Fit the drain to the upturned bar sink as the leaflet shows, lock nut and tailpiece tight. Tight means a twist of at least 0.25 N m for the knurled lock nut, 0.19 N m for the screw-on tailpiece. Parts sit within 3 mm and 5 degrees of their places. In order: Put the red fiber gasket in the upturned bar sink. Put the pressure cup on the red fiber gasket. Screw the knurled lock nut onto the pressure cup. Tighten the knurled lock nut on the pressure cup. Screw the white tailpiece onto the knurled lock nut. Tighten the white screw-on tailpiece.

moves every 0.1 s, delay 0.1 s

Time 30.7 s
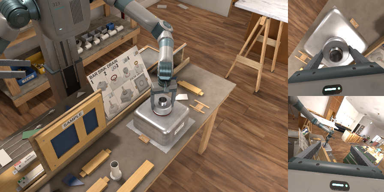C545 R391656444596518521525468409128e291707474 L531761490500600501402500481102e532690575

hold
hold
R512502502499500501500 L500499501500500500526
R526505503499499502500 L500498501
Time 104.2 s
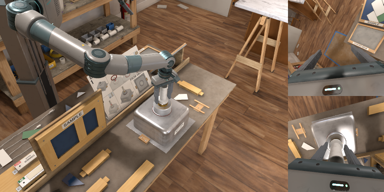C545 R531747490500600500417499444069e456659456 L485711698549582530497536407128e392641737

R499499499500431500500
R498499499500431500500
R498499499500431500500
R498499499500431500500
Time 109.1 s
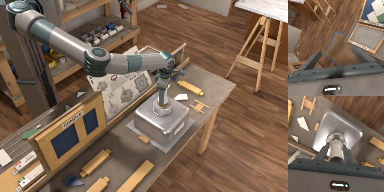C545 R532748490500600500457500410056e456658456 L485711698549582530497536407128e392641737

R497500500500570500500
R497500500500569500500
R497500500500569500500
R497500500500569500500
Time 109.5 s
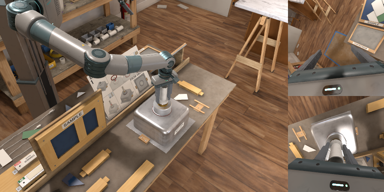C545 R531748490500600500403500477056e455659456 L485711698549582530497536407128e392641737

R497500500500568500500
R498500500500559500500
R498500500500546500500e502500504
R498499500500529500500
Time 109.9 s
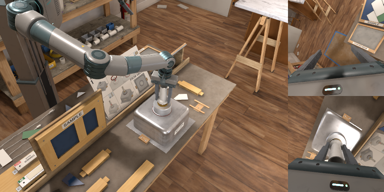C545 R531748490500600500409500542056e455660456 L485711698549582530497536407128e392641737

hold
hold
hold
hold
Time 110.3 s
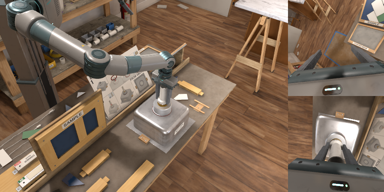C545 R531748490500600500422500563056e455660456 L485711698549582530497536407128e392641737

hold
R498499500500489500513
R498499500500476500500
R498499500500458500500
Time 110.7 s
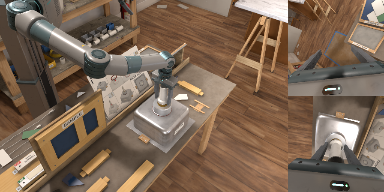C545 R531748490500600500417500555069e455660456 L485711698549582530497536407128e392641737

R499499499500445500500
R499500499500436500500
R499500499500433500500
R499499499500431500500
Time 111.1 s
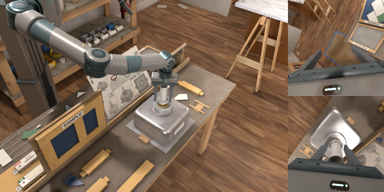C545 R531748490500600500400500501069e456659457 L485711698549582530497536407128e392641737

R499499499500431500500
R499499499500431500500
R499499499500431500500
R499499499500431500500
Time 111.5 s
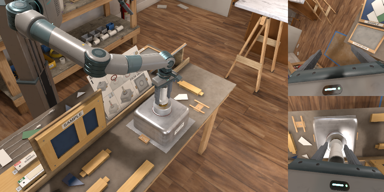C545 R531748490500600499429499430069e456659457 L485711698549582530497536407128e392641737

R499499499500430500500
R499499499500430500500
R499499499500430500500
R498499499500431500500
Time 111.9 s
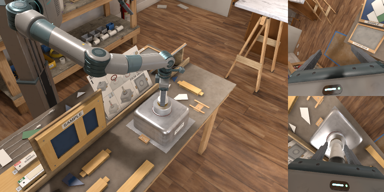C545 R531748490500600499500499400069e456658456 L485711698549582530497536407128e392641737

R498499499500431501500
R498499499500431501500
R499499499501431500500
R499499499501431500500
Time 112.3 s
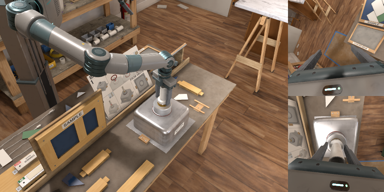C545 R531748490500600499571499430069e456658456 L485711698549582530497536407128e392641737

R499499499500431500500
R499499500500430500500
R499499500500430500500
R498499500500431500500
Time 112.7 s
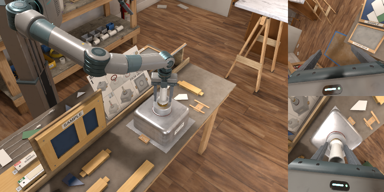C545 R531748490501600500600499501069e456657456 L485711698549582530497536407128e392641737

R498499499500431500500
R498499499500431500500
R499499499500431500500e505496505
R499499499500431500500
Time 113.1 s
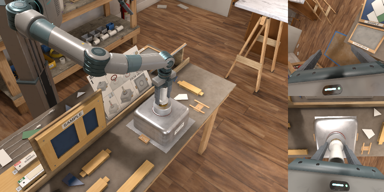C545 R531748490501600500569499572069e456657456 L485711698549582530497536407128e392641737

R499499499500432500500
R499499499500441500500
R498499499500454500500
R498499499500471500500
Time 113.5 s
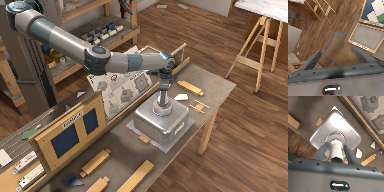C545 R531748490500600501503499600069e456656456 L485711698549582530497536407128e392641737

hold
hold
hold
hold
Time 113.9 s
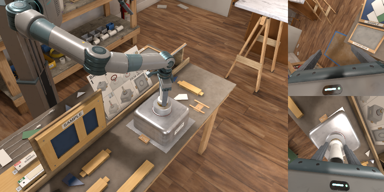C545 R531748490500600501485499599069e456656456 L485711698549582530497536407128e392641737

hold
R499500499500511500460
R499500499500524500460
R499500499500542500460
R499499500500555500490
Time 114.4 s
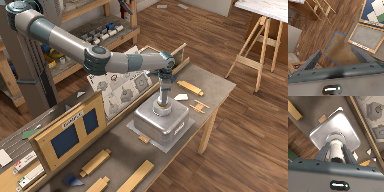C545 R531748490500600500501500600056e456656456 L485711698549582530497536407128e392641737

R499500500500564500490
R499500499500567500490
R499500499500569500500
R499500499500569500500
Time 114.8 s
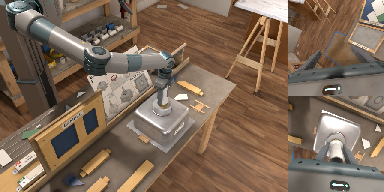C545 R531748490500600500558500581056e456656456 L485711698549582530497536407128e392641737

R499500499500570500500
R498500499500570500500
R498500499500570500500
R498500499500569500500
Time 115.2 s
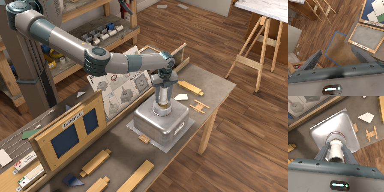C545 R531748490500600500600500506056e456657456 L485711698549582530497536407128e392641737

R498500499500569500500e501500503
R498500499500569500500
R497500499500570500500
R497500499500570500500
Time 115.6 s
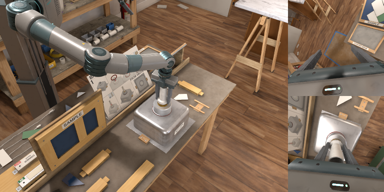C545 R532748490500600500581500441056e456657456 L485711698549582530497536407128e392641737

R497500499500570500500
R497500499500569500500
R497500499500569500500
R497500499500569500500
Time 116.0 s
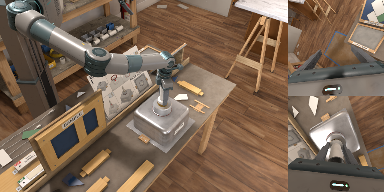C545 R532748490500600500505500400056e456658456 L485711698549582530497536407128e392641737

R496500500500570500500
R496500500500570500500
R496500500500569500500
R497500500500569500500e503502505
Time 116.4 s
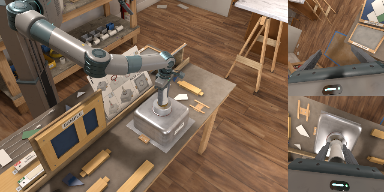C545 R532748490500600500439500420056e456659456 L485711698549582530497536407128e392641737

R497500500500569500500
R497500501500570500500
R497500501500570500500
R497500501501568500500
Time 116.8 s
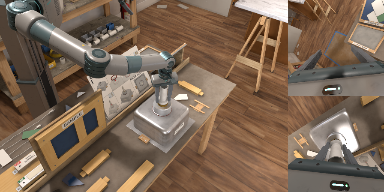C545 R531748490500600499401500487056e456659456 L485711698549582530497536407128e392641737

R498499501501558500500
R498499501501546500500
R498499501500529500500
hold
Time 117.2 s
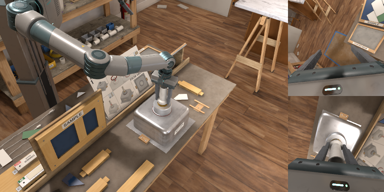C545 R531748490500600500415500553056e455660456 L485711698549582530497536407128e392641737

hold
hold
hold
hold
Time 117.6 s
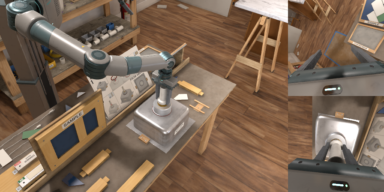C545 R531748490499600500423500564056e455661456 L485711698549582530497536407128e392641737

R498499501500499500513
hold
hold
R499499499
R499499498500488500500
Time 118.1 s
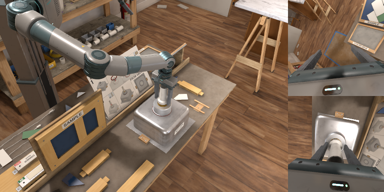C545 R531748491499600500423500563069e455661457 L485711698549582530497536407128e392641737

R499499498501466500500
R499499499501446500500
R499499499500434500500
R499499499500430500500
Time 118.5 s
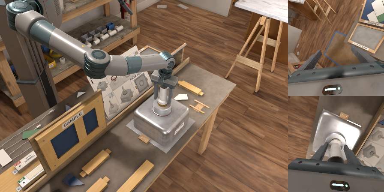C545 R531748490499600500407499538069e455660457 L485711698549582530497536407128e392641737

R499499500500428500500
R498499499500428500500
R498499499500428500500e502495502
R498499499501428500500
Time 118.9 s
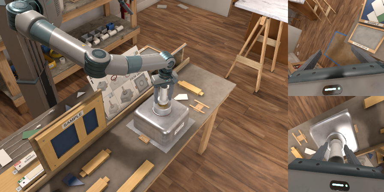C545 R531748490499600499414499450069e456659457 L485711698549582530497536407128e392641737

R499499499501428500500
R500499499501428500500
R499499499500428500500
R499499499500428500500
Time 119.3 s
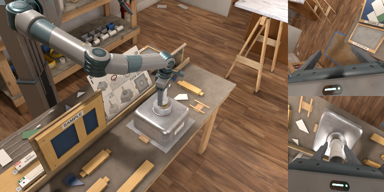C545 R531748490500600500468499405069e456658457 L485711698549582530497536407128e392641737

R499499499500427500500
R499499499500427500500
R498499499501428500500
R498500499501428500500
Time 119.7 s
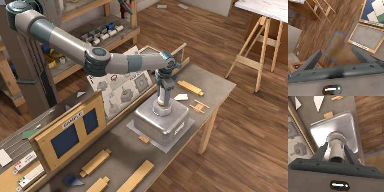C545 R531748490500600499548499412069e456658457 L485711698549582530497536407128e392641737

R498500499500428500500
R499499500500428500500
R499499500500428500500
R499499500500428500500
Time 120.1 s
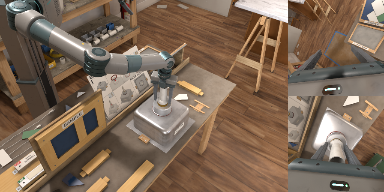C545 R531748490500600500597500476069e456657456 L485711698549582530497536407128e392641737

R499499499500428500500
R499499499500434500500
R498499499500445500500
R498499499500461500500
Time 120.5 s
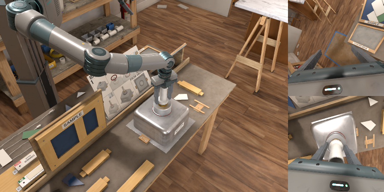C545 R531748490500600500580500560069e456657456 L485711698549582530497536407128e392641737

R498499499500478500500
R499499499500490500500
hold
hold
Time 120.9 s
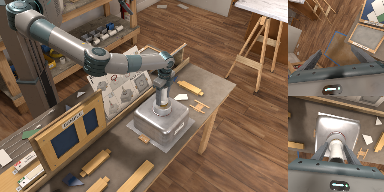C545 R531748490500600500561500579069e456657456 L485711698549582530497536407128e392641737

hold
R499499499500500500460
R499499499500500500460
R498499499500500500460
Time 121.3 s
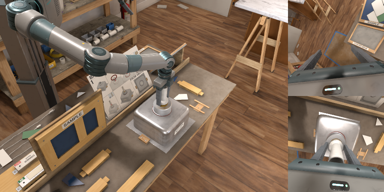C545 R531748490500600500561500580056e456657456 L485711698549582530497536407128e392641737

R498499499500500500490
R498499499500504500490
R498499499500523500490e502499503
R498500499500545500500
R498500499500561500500
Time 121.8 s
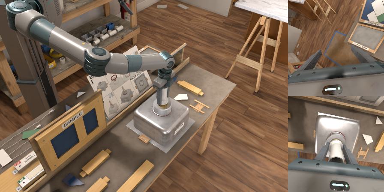C545 R531748490500600500566500575056e456657456 L485711698549582530497536407128e392641737

R498500499500568500500
R498500499500571500500
R498500499500572500500
R498500499500572500500
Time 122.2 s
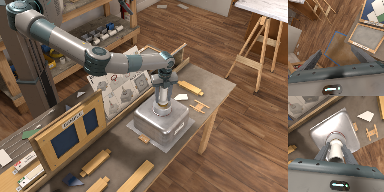C545 R531748490500600500599500512056e456657456 L485711698549582530497536407128e392641737

R498500499500572500500
R498500499500572499500e502500503
R497500499500572499500
R497500499500572500500
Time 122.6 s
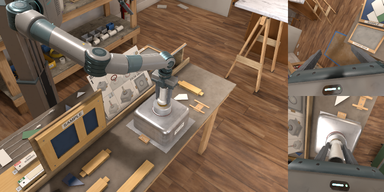C545 R532748490500600500577500436056e456658457 L485711698549582530497536407128e392641737

R497500499500572500500
R497500499500572500500
R497500499500572500500
R497500499500572500500
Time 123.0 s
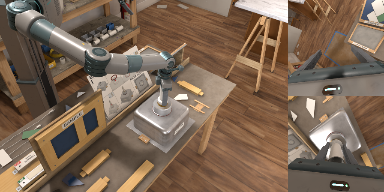C545 R532748490500600500505500400056e456658456 L485711698549582530497536407128e392641737

R497500500500572500500
R497500500500572500500
R497500500500572500500
R497500500500572500500
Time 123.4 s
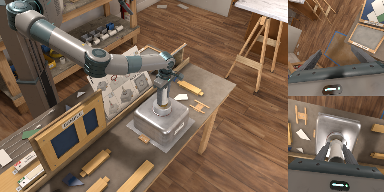C545 R532749490500600500430500428056e456659456 L485711698549582530497536407128e392641737

R497500500500570500500
R497499500500561500500
R497499500500548500500e502499503
R498499500500531500500
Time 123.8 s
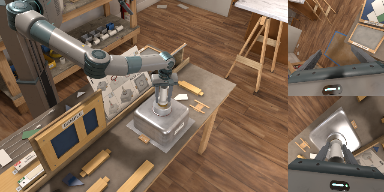C545 R531749490500600500400500504057e455660456 L485711698549582530497536407128e392641737

hold
hold
R497499498501504500500
hold
